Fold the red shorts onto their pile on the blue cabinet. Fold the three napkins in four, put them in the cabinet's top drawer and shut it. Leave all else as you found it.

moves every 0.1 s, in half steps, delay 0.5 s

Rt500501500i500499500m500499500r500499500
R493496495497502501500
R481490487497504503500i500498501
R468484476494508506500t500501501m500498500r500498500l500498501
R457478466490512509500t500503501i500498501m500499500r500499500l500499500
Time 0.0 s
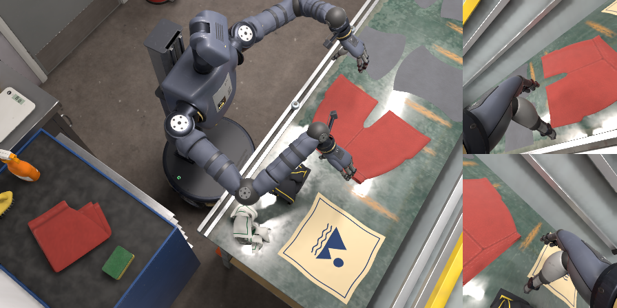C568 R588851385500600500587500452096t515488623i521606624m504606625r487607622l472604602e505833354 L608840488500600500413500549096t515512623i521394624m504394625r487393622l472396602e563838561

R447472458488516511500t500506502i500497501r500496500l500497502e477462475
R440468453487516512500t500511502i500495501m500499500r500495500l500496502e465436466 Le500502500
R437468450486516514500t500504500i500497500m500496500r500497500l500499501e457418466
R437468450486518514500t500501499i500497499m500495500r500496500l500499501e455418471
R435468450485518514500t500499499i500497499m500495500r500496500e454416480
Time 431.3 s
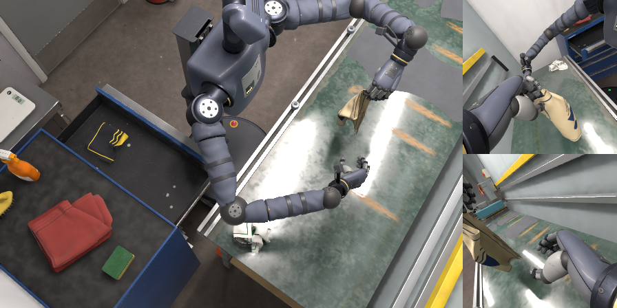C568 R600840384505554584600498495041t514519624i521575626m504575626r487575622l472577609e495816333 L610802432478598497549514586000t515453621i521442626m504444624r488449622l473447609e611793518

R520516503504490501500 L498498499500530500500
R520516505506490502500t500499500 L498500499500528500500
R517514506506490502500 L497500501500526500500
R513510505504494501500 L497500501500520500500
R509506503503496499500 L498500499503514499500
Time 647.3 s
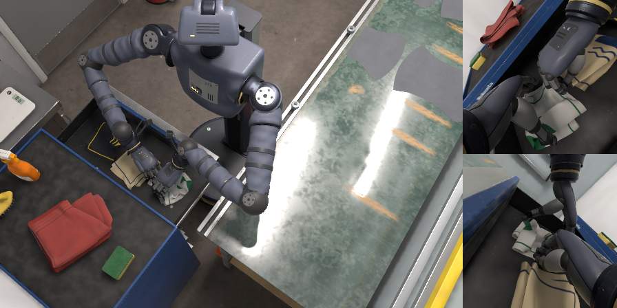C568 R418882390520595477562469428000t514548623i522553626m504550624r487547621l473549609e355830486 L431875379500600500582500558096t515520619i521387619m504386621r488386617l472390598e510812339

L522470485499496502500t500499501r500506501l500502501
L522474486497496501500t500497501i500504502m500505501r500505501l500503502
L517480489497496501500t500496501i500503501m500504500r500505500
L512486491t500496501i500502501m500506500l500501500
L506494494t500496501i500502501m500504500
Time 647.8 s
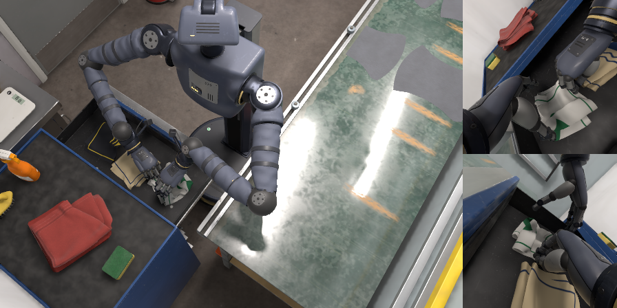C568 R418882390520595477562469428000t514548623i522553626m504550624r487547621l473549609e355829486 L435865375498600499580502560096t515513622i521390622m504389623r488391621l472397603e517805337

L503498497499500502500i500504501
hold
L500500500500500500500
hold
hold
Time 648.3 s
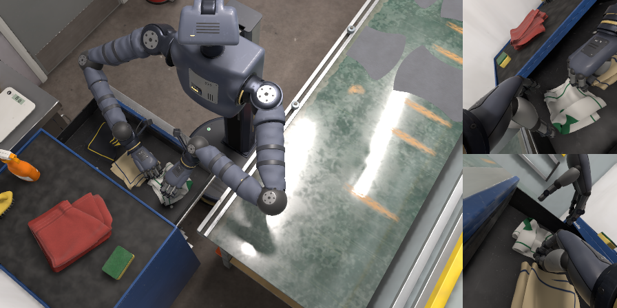C568 R418882390520595477562469428000t514548623i522553626m504550624r487547621l473549609e355829486 L440858372497600497578504563096t515509624i521396624m504398625r488399622l472401605e523801337

R503500499
R503492497
R503478497502500501500t503513494i498489495m500496498r500501500l500501500
R500464500t502504498i499494497m500499499r500504500l500504500
R497458503503502503500t501491501i500503499m500507500r500511501l499512501
R494454504506504506500t501492502i500501500m500504501r500506500l500506500
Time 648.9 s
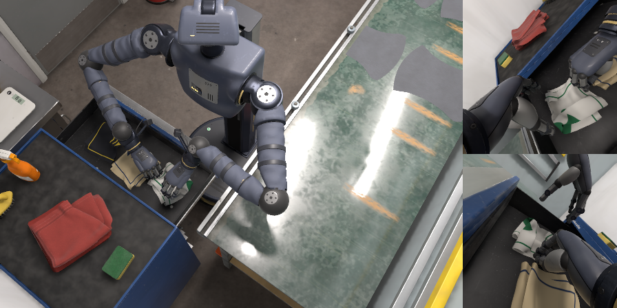C568 R418882390520595477562469428000t514548623i522553626m504550624r487547621l473549609e355829486 L441858371496600497578505563092t515506624i521400625m504400625r488400622l473403606e524801337

R492452506506504506500t500487502i500506500m500510501r500509500l500507500
R489452507507502505500t500494501i499502500m500503501r500502500l500502499
R488456509507502505500t500492500i500507500m500507500r500508500l500506500
R486458510507502505500t500499500i500501500m500501500r500502500l500503500
R483458511508504507500t500493500i500507500m500507500r500507500l500508500
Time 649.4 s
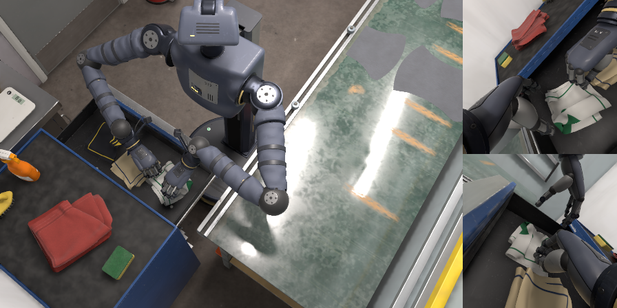C568 R418875390519596478562471427000t515546623i522554625m504551624r487551621l472553610e354827486 L441858371496600497578505563092t515506624i521400625m504400625r488400622l473403606e524801337

R481458512508504507500t500499500i500501500m500501500r500501500l500502500
R476460515507502505500t500493500i500507500m500507500r500506500l500507500
R473462516507502505500t500499500i500501500m500501500r500501500l500501500
R473464516507502505500t500494500i500506500m500506500r500506500l500506500
R475470517507502505500t500499500i500501500m500501500r500501500l500501500
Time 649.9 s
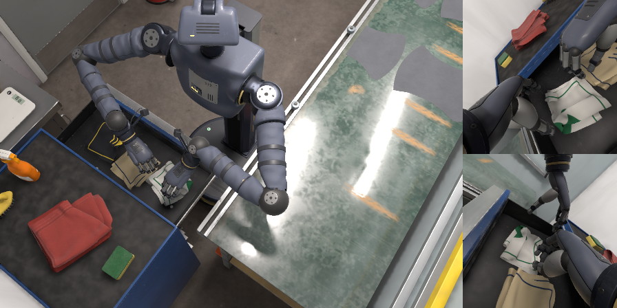C568 R414863392513598484561479424012t515534624i521560625m504560625r487561622l472562609e352821486 L441858371496600497578505563092t515506624i521400625m504400625r488400622l473403606e524801337

R479476512505502504500t500495500i500505500m500505500r500505500l500505500
R484482509505502504500
R491490507
Ri500501500
hold
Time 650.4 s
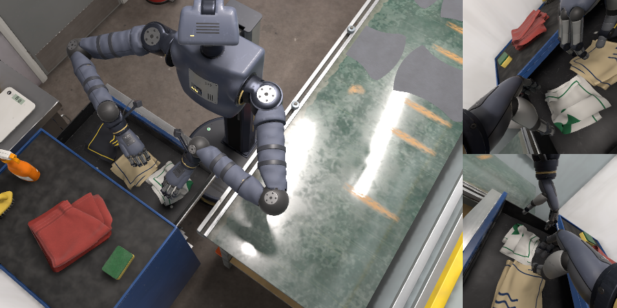C568 R408852397508599490560487421022t515529624i521565625m504565625r487566622l472568609e349814488 L441858371496600497578505563092t515506624i521400625m504400625r488400622l473403606e524801337

hold
L500488500
L503474499501498503500t500501500m500499500r500499500
L506460496e513474498
R500500500 L508450494503498503500i500499500l499496498e520464498
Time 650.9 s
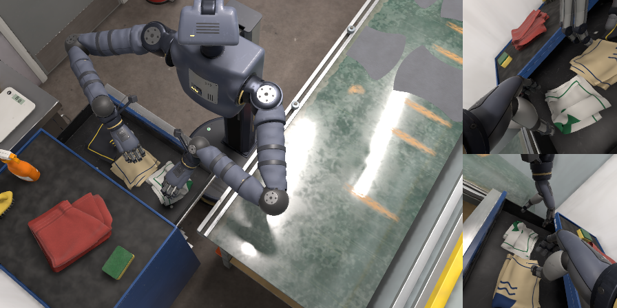C568 R404848399505600493559491420031t515524624i521570625m504570625r487570622l472572609e349811490 L441858371496600497578505563092t515506624i521400625m504400625r488400622l473403606e524801337

L510446491504496506500r500499500
L513450488502496505500t500501500i500499500m500499500l499496498
L517462483503496503500
L519474481503494503500
L523480478502494505500
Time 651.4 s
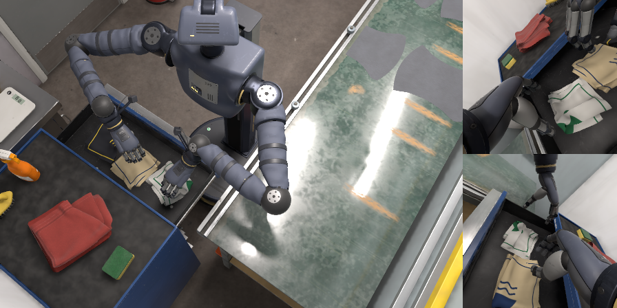C568 R404848399505600493559491420031t515524624i521570625m504570625r487571622l472573609e349811490 L441852370495600498577505564093t515507624i521400625m504399625r488399622l473403606e526798337

L526482475502494505500i500499500m500499500r500499500l500497499
L530484468503494503500
L534486465503494503500
L537486462503494503500
L540486459503494503500t500501500r500499500
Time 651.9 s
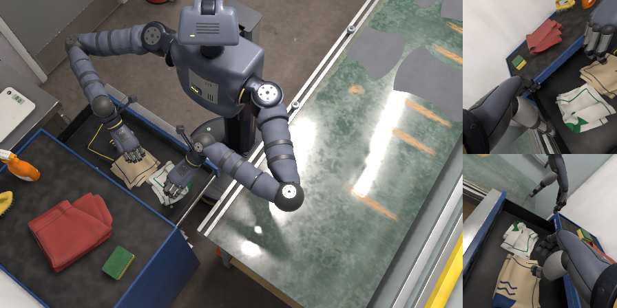C568 R404848399505600493559491420031t515524624i521570625m504570625r487571622l472573609e349811490 L445842367491600500574507567095t515508624i521399625m504398625r488398622l472401605e535792337

L544488454501494503500
L548492449501494503500e575494539
L551492446503494503500
L553494445502494505500i500499500m500499500l500499500
L553496447502494505500
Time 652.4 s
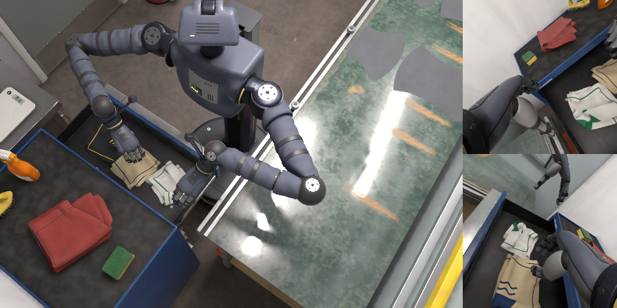C568 R404848399505600493559491420031t515524624i521570625m504570625r487571622l472573609e349811490 L454837357487599503569507572096t515508624i521397625m504398625r488397622l472398604e551791342

L550498450501494503500
L537498460502496501500
L527500471502498501500
L514500484
L504500495500498500500
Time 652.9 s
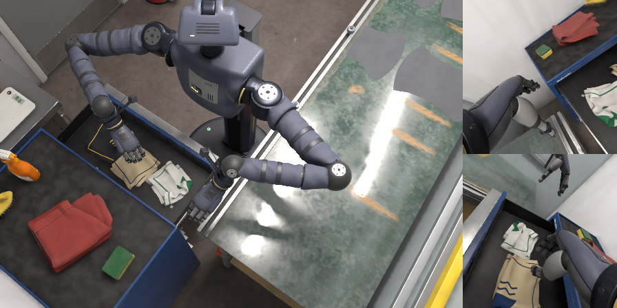C568 R404848399505600493559491420031t515524624i521570625m504570625r487571622l472573609e349811490 L466835345484599504566508575096t515509624i521397625m504397625r488396622l472398603e571791353

hold
hold
hold
hold
B497500500
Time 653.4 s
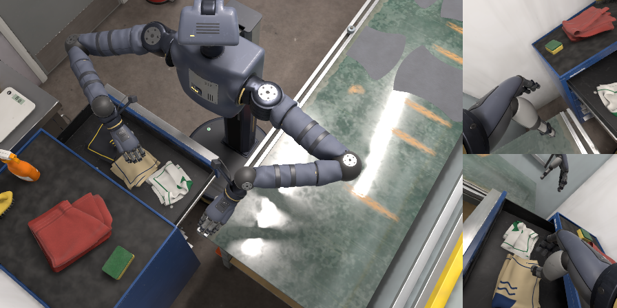C568 R404848399505600493559491420031t515524624i521570625m504570625r487571622l472573609e349811490 L475834335482598505563508577096t515509624i521398625m504397625r488396622l473399604e580792361

B488500501
B474500503
R504496506 B461500506
B451500507
B443500508
B439499509
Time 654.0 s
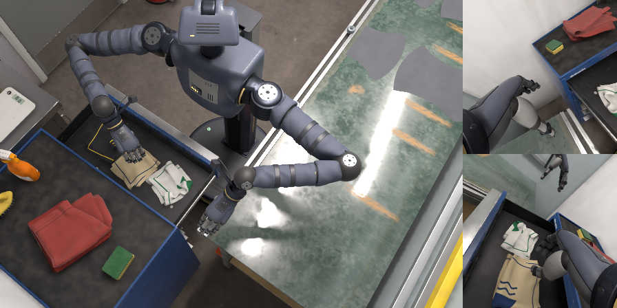C568 R404848399505600493559491420031t515524624i521570625m504570625r487571622l472573609e349811491 L475835335482598505563508578096t515509624i521398625m504397625r488396622l473399604e580792361

B438499510
B440499508
B445500506
B454500506
B464500505
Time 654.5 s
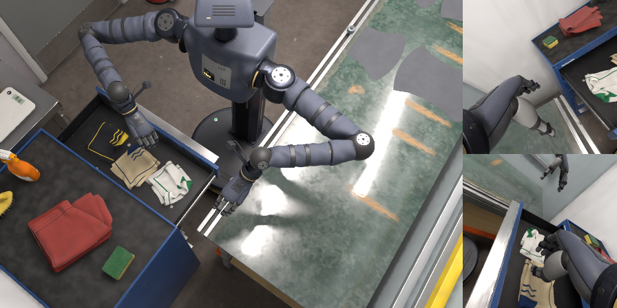C568 R418848416505600493561491421031t515524624i521570625m504570625r487571622l472573609e361811506 L490834353482598504561508579096t515509624i521398625m504397625r488396622l473399604e594792381

B477500504
B490500501
hold
hold
hold
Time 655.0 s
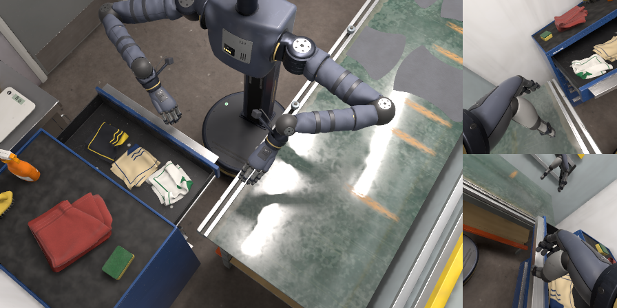C568 R437848440505600493563491423031t515524624i521570625m504570625r487571622l472573609e377811528 L511834380481598503559508581096t515509624i521398625m504397625r488396622l473399604e614792410

hold
hold
hold
hold
R497502501501506498500i500499500m500499500r500499500l500499500
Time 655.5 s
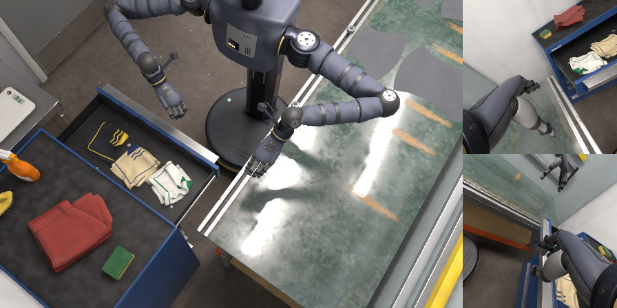C568 R440848444506600494563491423031t515524624i521570625m504570625r487571622l472573609e380811532 L514835384481598504558508581096t515509624i521398625m504397625r488396622l473399604e618792416

R494504504499510497500t500501500r500498500l500498500
R491506507499516497500t501506499i500497499m500498499
R490508511498522495500t500503500i500497500m500497500r500497500l500497500
R488510511498526493500t501505499i500497499m500498499
R484512509498530493500t500501500i500499500m500498500r500497500l500496500
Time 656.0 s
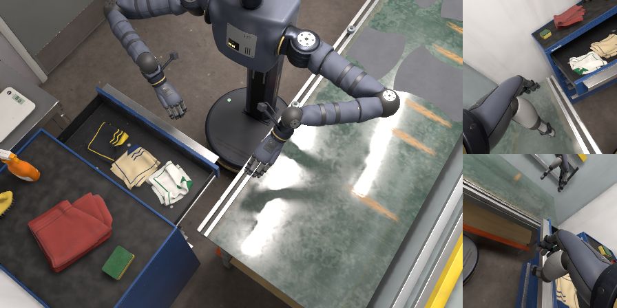C568 R440848444506600494563491423031t515524624i521570625m504570625r487571622l472573609e380811532 L514834384481598504558508581096t515509624i521398625m504397625r488396622l473399604e618792415

R483514511498530493500t500502500i500499500
R485514512498530493500t500507499i500497500m500498500r500496500l501497500
R484514509498530493500t500502501i500497501m500496501r500497500
R484514509498530493500t500502500i500496500r500496500l500497500
R483516511498530493500t500500501i500497500m500496500r500498500
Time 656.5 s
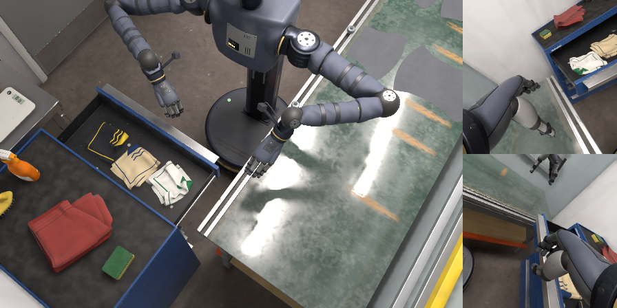C568 R438850446509599491549488414024t515528624i521567625m504567625r487567622l472569609e380810539 L514834384481598504558508581096t515509624i521398625m504397625r488396622l473399604e618792415

R483516511498530493500t500504499m500499499r500497500l500497500
R484516509496530494500t500501500i500497500m500497499
R484518509496530494500t500503499i500498500r500497500l500497500
R482518509496530494500t501508497i500495498m500497499
R480518508495530496500t500501500i500499500m500499500r500498500l500497500
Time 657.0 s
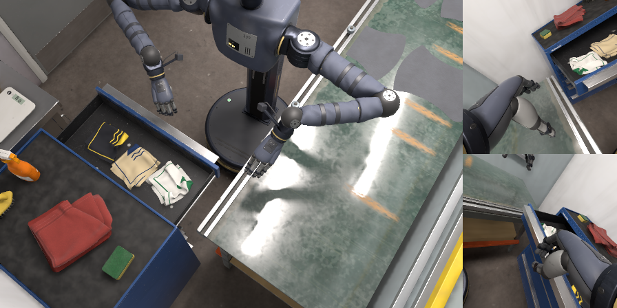C568 R434854448512598487524485404017t515532624i521564625m504564625r487563622l473566609e381810547 L514834384481598504558508581096t515509624i521398625m504397625r488396622l473399604e618792415

R481520506495530496500t500502500i500498500
R481522506496530494500t499496502i500501501m500499501r500498500l500498500
R482522504496530494500t499500502i500497501m500496501
R482522504495530496500t500499500i500499500m501500500r500497500l500497500
R482522504495528496500t501509497i499495498m500498499r500496500l500496500
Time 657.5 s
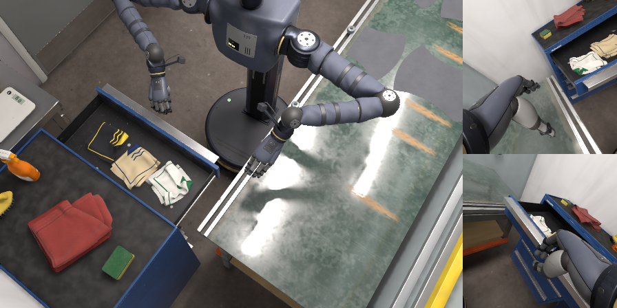C568 R429858451513597480493480402009t516536623i521559625m504560625r487559622l472561609e383810554 L514834384481598504558508581096t515509624i521398625m504397625r488396622l473399604e618792415

R482520502495524496500t500505500i500494500m500495500r500495500l500494500
R487514502497520497500t500502501i500497501m500496501r500496500
R489510500499514497500t499499502i500497501m500496501
R493506495t500501500m500499500
R493504491500502500500t501507498i500494498m500497499
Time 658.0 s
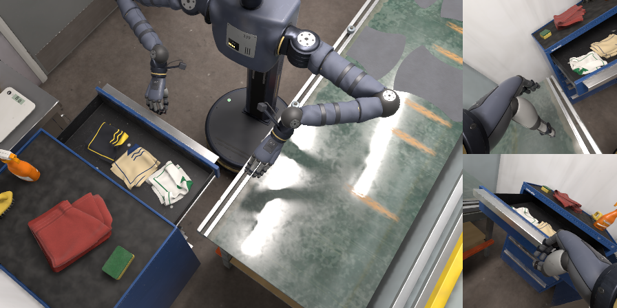C568 R423864452511595472465477409006t515536625i521557626m504557625r487557622l472558609e385813557 L514834384481598504558508581096t515509624i521398625m504397625r488396622l473399604e618792415

R491502488t501515494i499490496m500497498
R488504485t502522491i499487495m500497498
R488504485t501513495i499492497m500500499
R488504487t501503499i500497499m500503501
Rt500501499i500497499e498498493
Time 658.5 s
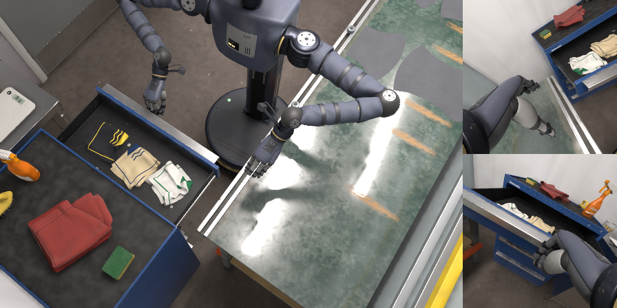C568 R420868452509594467450476417000t515540625i521552626m504552625r487551622l472552609e386816557 L514834384481598504558508581096t515509624i521398625m504397625r488396622l473399604e618792415

R495504496
Rt500502499i500497499m500502501
hold
R497504497
R494504492
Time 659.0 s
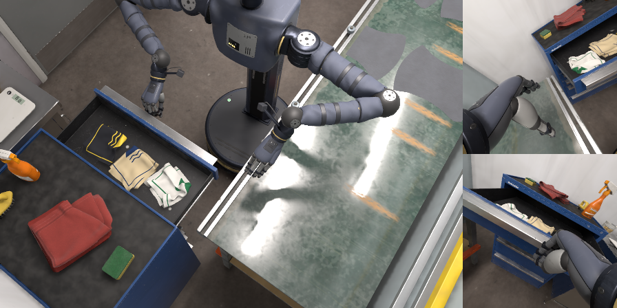C568 R418868449508594467450475417000t515543624i521551626m504549623r487551622l472552609e386818555 L514834384481598504558508581096t515509624i521398625m504397625r488396622l473399604e618792415

R490502486
R483504477
R479504469
R474504465
R473504463
R473502463
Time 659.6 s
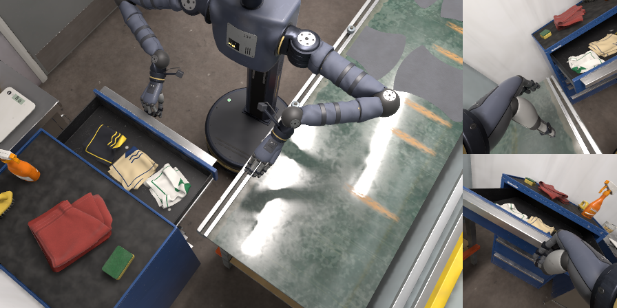C568 R417868448508594467450475417000t515541624i522551626m504548623r487551622l472552609e386817555 L515834384481598504558508581096t515509624i521398625m504397625r488396622l473399604e618792415

R473502463
R473504461e495504473
R472504460t500504499
R473502463
R473502463t501504499i499497499
